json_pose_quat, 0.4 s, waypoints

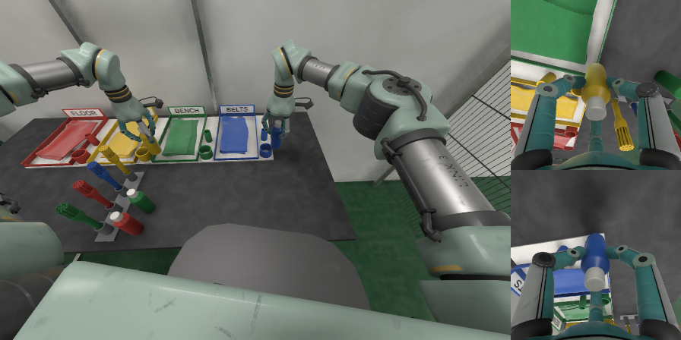R 619 1 962, 0 0 -100, -88 48 0, 36, tips 0 -26 146, 21 12 146, -24 14 146. L 516 468 966, 0 0 -100, -56 -83 0, 36, tips 0 25 146, 22 -13 146, -24 -14 146. Base. Head 8 52. Camera 102 13 1382, 61 8 -79, 14 -99 0
{"right": {"position": [0.619, 0.001, 0.962], "rotation": [0.000, -0.512, 0.859, 0.001], "gripper": 0.036, "thumb": [0.000, -0.026, 0.146], "index": [0.021, 0.012, 0.146], "middle": [-0.024, 0.014, 0.146]}, "left": {"position": [0.516, 0.468, 0.966], "rotation": [0.002, 0.956, -0.295, -0.001], "gripper": 0.036, "thumb": [0.000, 0.025, 0.146], "index": [0.022, -0.013, 0.146], "middle": [-0.024, -0.014, 0.146]}, "base": [0.000, 0.000, 0.000], "head": [0.141, 0.908]}

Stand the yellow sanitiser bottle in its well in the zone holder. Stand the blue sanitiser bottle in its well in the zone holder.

{"right": {"position": [0.624, 0.037, 0.953], "rotation": [0.001, -0.512, 0.859, 0.001], "gripper": 0.021, "thumb": [0.000, -0.014, 0.141], "index": [0.006, 0.004, 0.139], "middle": [-0.008, 0.004, 0.139]}, "left": {"position": [0.530, 0.524, 0.961], "rotation": [-0.002, 0.955, -0.295, 0.000], "gripper": 0.021, "thumb": [0.000, 0.014, 0.141], "index": [0.007, -0.004, 0.139], "middle": [-0.008, -0.005, 0.140]}}
